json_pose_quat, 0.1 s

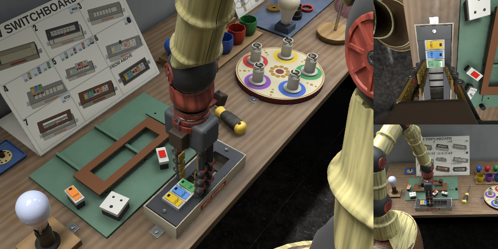R 425 -171 842, 0 0 -100, 100 9 1, 43. Camera 27 243 1533, 51 -52 -68, -72 -69 -1
{"arm": {"position": [0.425, -0.171, 0.842], "rotation": [0.001, 0.676, 0.737, 0.003], "gripper": 0.043}}

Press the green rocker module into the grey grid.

{"arm": {"position": [0.425, -0.171, 0.844], "rotation": [0.000, 0.676, 0.737, 0.002], "gripper": 0.057}}
